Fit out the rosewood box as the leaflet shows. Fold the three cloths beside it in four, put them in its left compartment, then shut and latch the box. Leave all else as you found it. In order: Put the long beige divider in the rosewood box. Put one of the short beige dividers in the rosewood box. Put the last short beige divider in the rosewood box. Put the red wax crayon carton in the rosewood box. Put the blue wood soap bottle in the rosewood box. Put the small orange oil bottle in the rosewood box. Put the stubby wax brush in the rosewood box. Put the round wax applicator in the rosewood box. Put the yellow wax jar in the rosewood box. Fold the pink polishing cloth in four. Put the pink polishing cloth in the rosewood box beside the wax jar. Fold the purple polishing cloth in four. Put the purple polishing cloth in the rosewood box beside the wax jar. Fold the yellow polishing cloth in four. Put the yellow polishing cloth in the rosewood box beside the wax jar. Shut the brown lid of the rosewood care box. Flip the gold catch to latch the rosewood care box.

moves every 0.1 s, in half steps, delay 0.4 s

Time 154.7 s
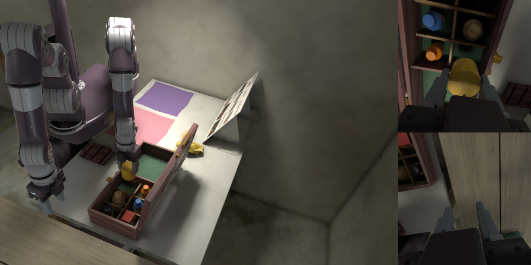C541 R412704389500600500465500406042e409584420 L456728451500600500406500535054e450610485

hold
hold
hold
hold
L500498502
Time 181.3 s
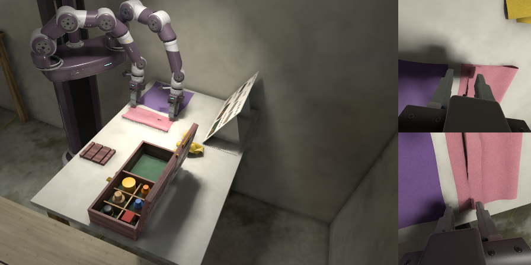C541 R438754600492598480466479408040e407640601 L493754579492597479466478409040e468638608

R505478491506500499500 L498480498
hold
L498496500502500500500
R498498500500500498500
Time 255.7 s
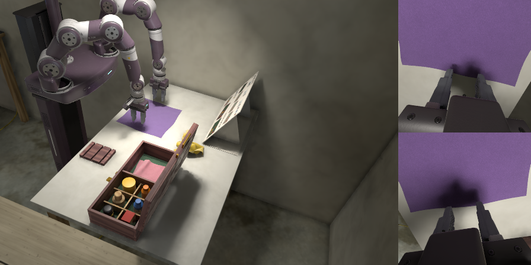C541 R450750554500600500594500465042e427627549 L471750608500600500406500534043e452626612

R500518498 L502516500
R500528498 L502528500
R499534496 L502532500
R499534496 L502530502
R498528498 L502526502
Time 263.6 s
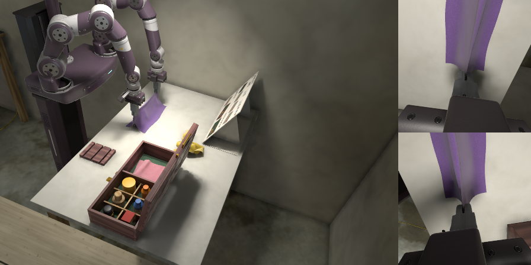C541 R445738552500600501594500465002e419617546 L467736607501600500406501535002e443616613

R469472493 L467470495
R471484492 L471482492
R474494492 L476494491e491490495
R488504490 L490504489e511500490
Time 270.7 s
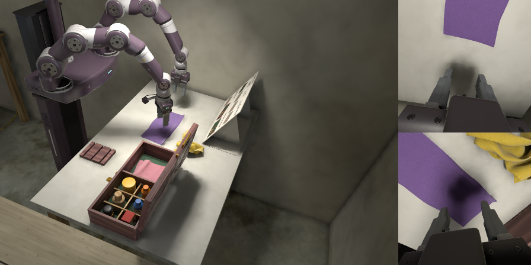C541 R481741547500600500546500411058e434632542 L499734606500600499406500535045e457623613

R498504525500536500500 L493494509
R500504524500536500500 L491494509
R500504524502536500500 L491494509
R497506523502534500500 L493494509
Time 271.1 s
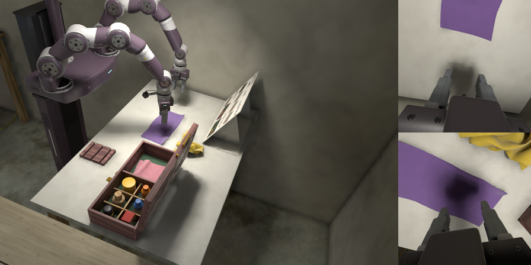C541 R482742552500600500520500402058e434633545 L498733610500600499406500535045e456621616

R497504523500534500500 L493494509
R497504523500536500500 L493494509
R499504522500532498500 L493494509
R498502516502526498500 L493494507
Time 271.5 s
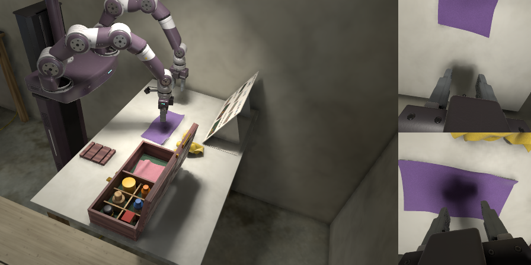C541 R482743557500600500494500400058e435634548 L497732612500600499406500535045e455619617

R498500510502518500500
L496496501
hold
hold
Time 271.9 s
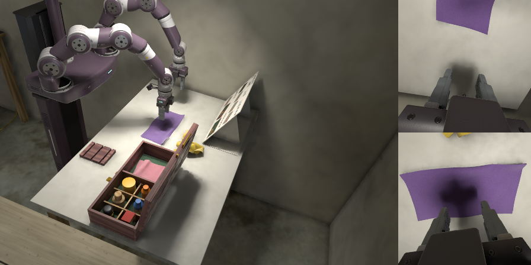C541 R482744562500600499470499405058e435636551 L496731614500600499406500535045e455619618

R498510498
R497526496500502500500
R497540494500504500500
R495546493500504498500
R495542495500504498500
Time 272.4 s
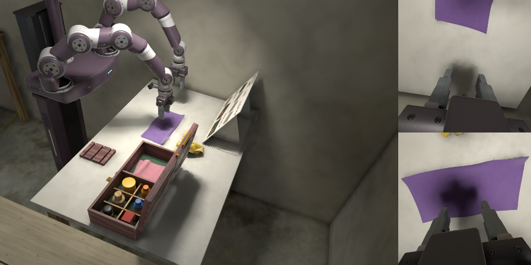C541 R482744563500600500465500406058e435636552 L495731614500600499406500535045e454618618

R495536497
R498528498
R498522498
R498516498
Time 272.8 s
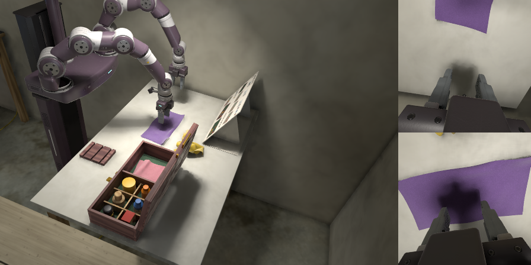C541 R482752562500600500463500407058e437642552 L496731615500600499406500535045e454618618

R498512498
R498510500
R498510500
R498506500
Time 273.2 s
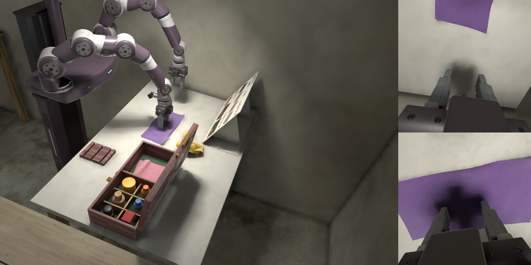C541 R481759562500600500462500408058e438647552 L495731615500600499406500535045e454618618

R498504498
R498502498
hold
hold
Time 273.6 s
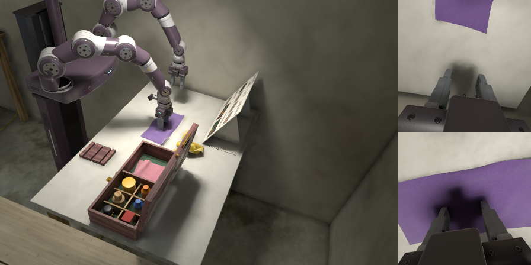C541 R481762562500600500462500408058e439649552 L495731614500600499406500535045e454618618

hold
R498502498
hold
R498504498
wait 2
R498504498500500500497
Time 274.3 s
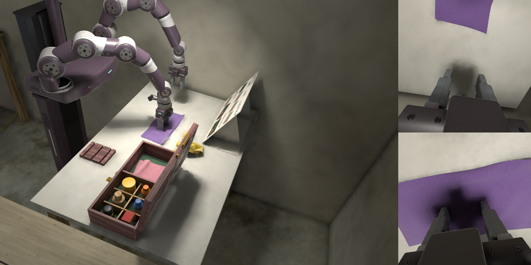C541 R481762562500600500462500408058e439650552 L495731615500600499406500535045e454618618

hold
R496504499500500500497
hold
R496504499500500500497
hold
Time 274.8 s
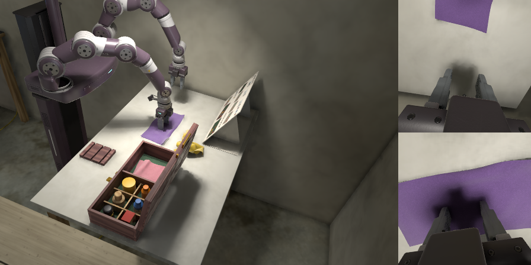C541 R481762562500600500462500408055e439650552 L495731615500600499406500535045e454618618

R496504499500500500497
hold
R496504499500500500497
hold
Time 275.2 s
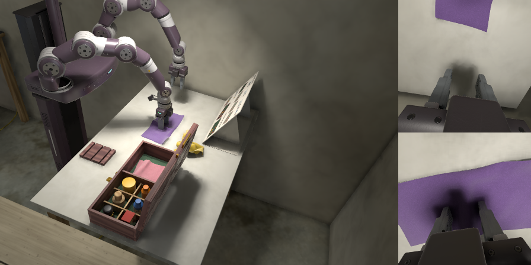C541 R481762562500600500462500408049e439650552 L495731615500600499406500535045e454618618

R496504499500500500497
hold
R496504499500500500497
hold
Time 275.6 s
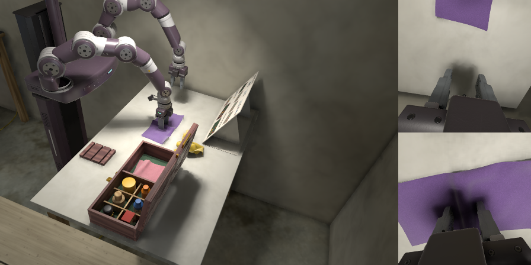C541 R481762562500600500462500408044e439650552 L495731615500600499406500535045e454618618

R498504498500500500497
hold
R496504499500500500497
hold
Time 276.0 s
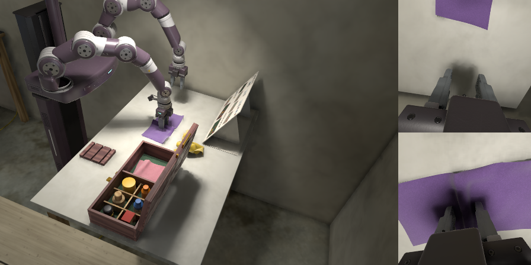C541 R481762562500600500462500408038e439650552 L495731615500600499406500535045e454618618

R496504499500500500497
hold
R496504499500500500497
hold
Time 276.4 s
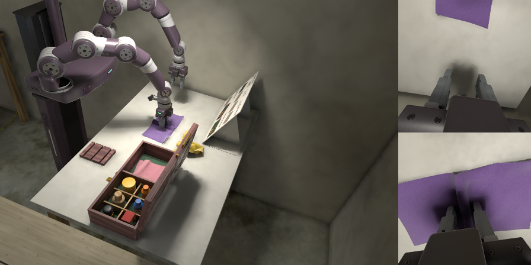C541 R481762562500600500462500408033e439650552 L495731615500600499406500535045e454618618

R496504499500500500497
hold
R496504499500500500497
hold
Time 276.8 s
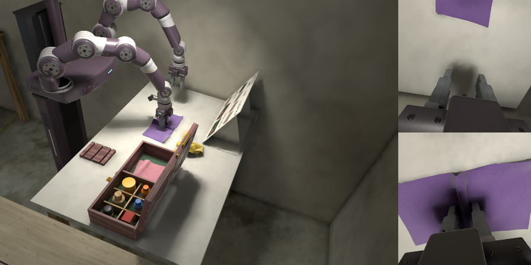C541 R481762562500600500462500408027e439650552 L495731615500600499406500535045e454618618

R496504499500500500497
hold
R498504498500500500497
hold
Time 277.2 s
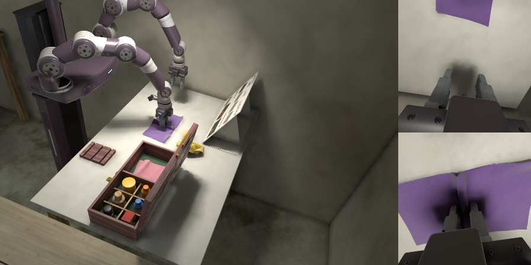C541 R481762562500600500462500408022e439650552 L495731615500600499406500535045e454618618

R496504499500500500497
hold
R496504499500500500497
hold
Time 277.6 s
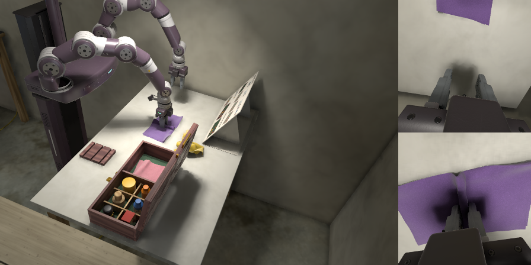C541 R482762562500600500462500408017e439650552 L495731615500600499406500535045e454618618

R496504499500500500497
hold
hold
R496504499500500500496
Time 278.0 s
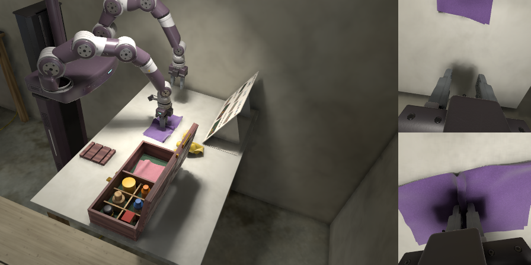C541 R482762562500600500462500408011e439650552 L495731615500600499406500535045e454618618

R496504499500500500508
R496504499500500500508
R496504499500500500508
hold
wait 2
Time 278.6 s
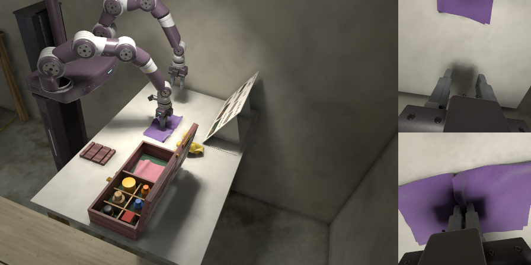C541 R482762562500600500462500408011e439650552 L495731615500600499406500535045e454618618

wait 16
R496504499500500500492
hold
R496504499500500500497
hold
hold
hold
hold
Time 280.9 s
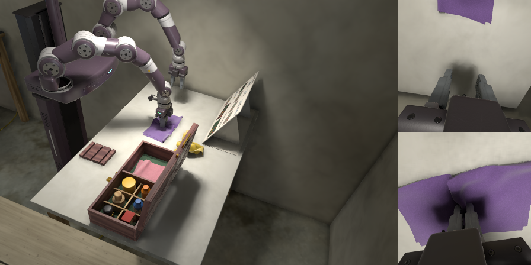C541 R482762562500600500461500408009e439650552 L495731614500600499406500535045e454618618

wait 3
R496502499
R496500499
R496496499
R496494499
R498492498
hold
hold
R498496500
hold
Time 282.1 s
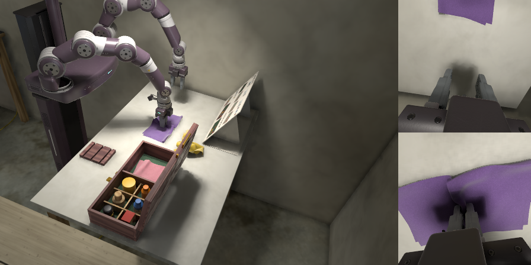C541 R481762562500600500461500408009e439650552 L496731614500600499406500535045e454618618

hold
hold
R498498500500500500527
R498496500
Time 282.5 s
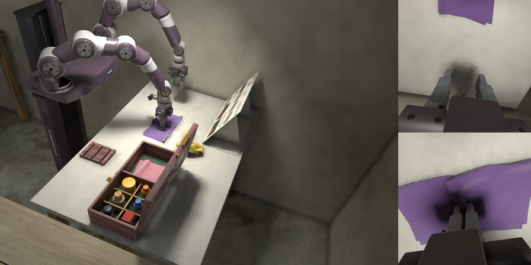C541 R481761562500600500461500408009e438649552 L495731614500600499406500535045e454618618

R498494500
R498494500
R500496502
R500498502
R498502502
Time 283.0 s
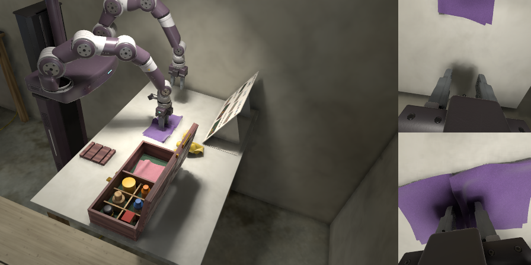C541 R481761562500600499461499408036e438649552 L495731614500600499406500535045e454618618

R498506500
R498508500
R498508498
R498506498
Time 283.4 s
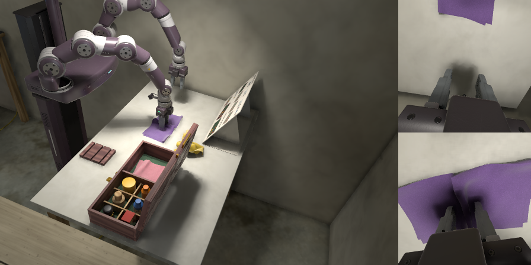C541 R482760563500600499461499408036e438649553 L495731615500600499406500535045e454618618

R498504498
hold
R498504498
hold
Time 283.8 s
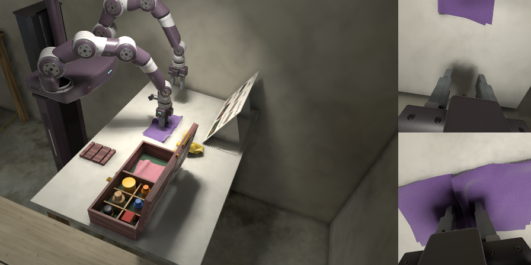C541 R482762563500600499461499408036e439650553 L495731614500600499406500535045e454618618

hold
R498504498500500500497
hold
R498504498500500500497
hold
R498504498500500500497
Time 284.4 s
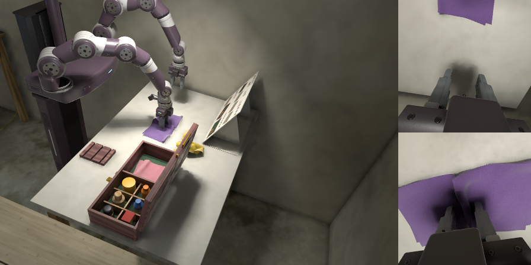C541 R482762563500600500461500408036e439651553 L495731615500600499406500535045e454618618

hold
R496504499500500500497
hold
R496504501500500500497
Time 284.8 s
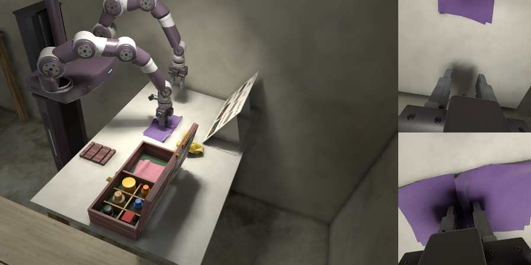C541 R482762563500600500462500408031e439651553 L495731615500600499406500535045e454618618

hold
R498504498500500500497
hold
R498504498500500500497
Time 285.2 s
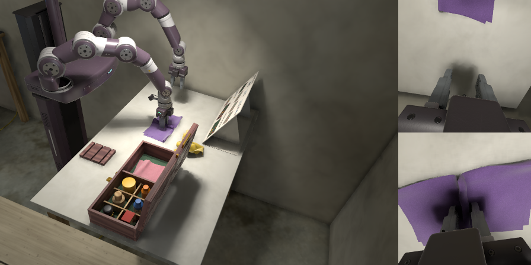C541 R482762563500600500462500408026e439651553 L495731615500600499406500535045e454618618

hold
R496504499500500498497
hold
R496504499500500500497
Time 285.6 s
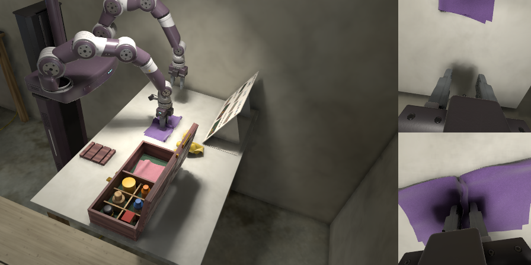C541 R482762563500600500462499408020e439651553 L495731615500600499406500535045e454618618

hold
R496504499500500500497
hold
R496504499500500500497
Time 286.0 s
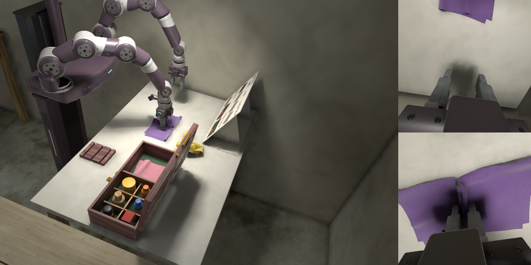C541 R482762563500600499462500408015e439650553 L495731614500600499406500535045e454618618

hold
R498504500500500500497
hold
hold
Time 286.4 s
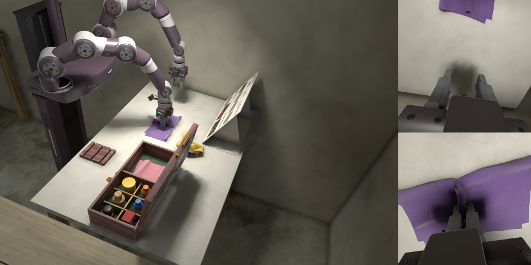C541 R482762563500600500462500408011e439650553 L495731615500600499406500535045e454618618

hold
hold
R496504499500500500508
hold
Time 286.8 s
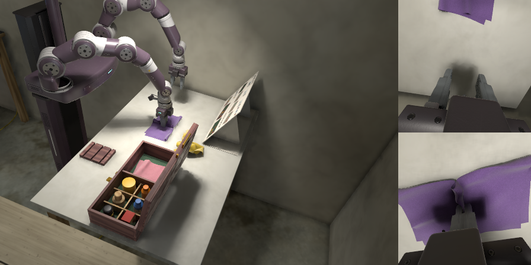C541 R482762563500600499462499408003e439651553 L495731614500600499406500535045e454618618

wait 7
R498504498500500500492
hold
hold
hold
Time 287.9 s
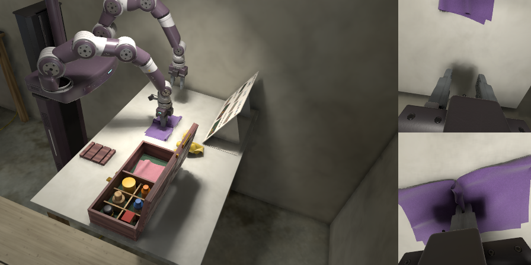C541 R482762563500600499462499408003e439651553 L495731615500600499406500535045e454618618

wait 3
R496500501
R496496501
R498492498
R498486498
R496482499
R496482499
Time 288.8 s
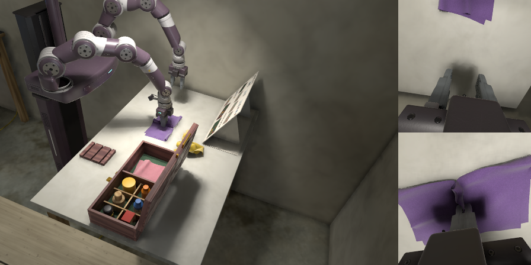C541 R482762563500600499462499408002e439650553 L495731615500600499406500535045e454618618

R498478498
R498476500
R498474500
R498474498
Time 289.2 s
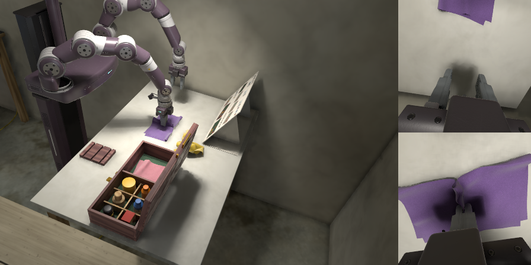C541 R482760563500600499462499408002e438648553 L495731614500600499406500535045e454618618

R498478498
R498482498
R498490500
hold
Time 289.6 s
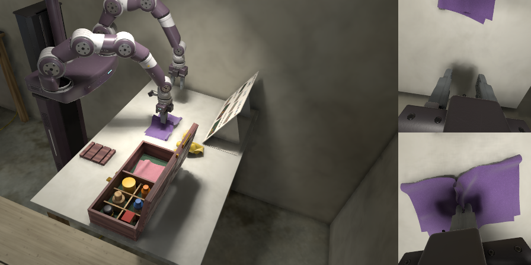C541 R482755563500600499462500408002e437645553 L496731614500600499406500535045e454618618

hold
R498498498
R498496498
R498490498
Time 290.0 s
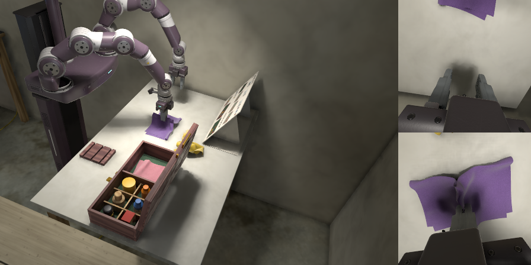C541 R482752563500600499462499408002e437642552 L495731614500600499406500535045e454618618

R498482498
R498472498
R496468499
R496464499
R498466500
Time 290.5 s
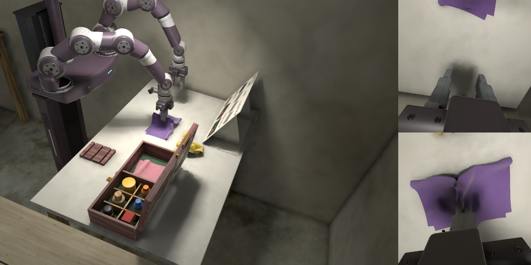C541 R482751563500600499462499408002e436642552 L495731614500600499406500535045e454618618

R498470500
R498478498
R498486498
hold
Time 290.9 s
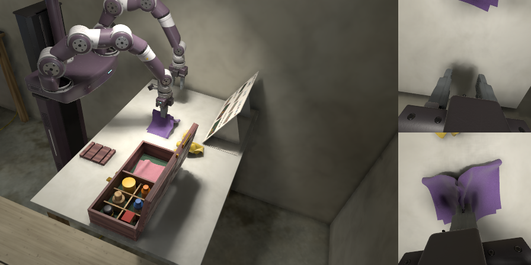C541 R482745563500600499462500408002e435637552 L495731614500600499406500535045e454618618

hold
hold
hold
R498490498
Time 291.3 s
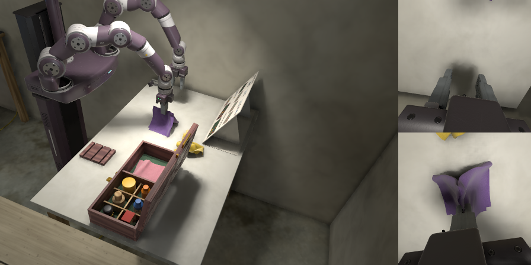C541 R482741563500600499462499408002e434634552 L495731615500600499406500535045e454618618

R498480498
R498470498 L498498498
R498462500
R498456500
R497456496
R498458486
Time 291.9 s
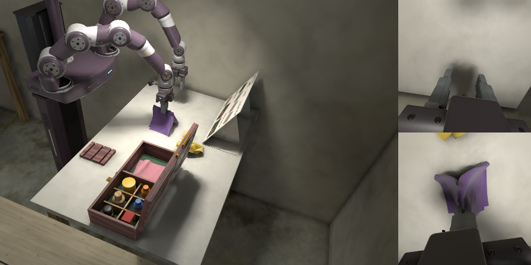C541 R482739563500600499462499408002e433632552 L496731614500600499406500535045e454618618

R500462474500498498500
R504464461499498496500
R507466450497498496500
R506466448497498496500
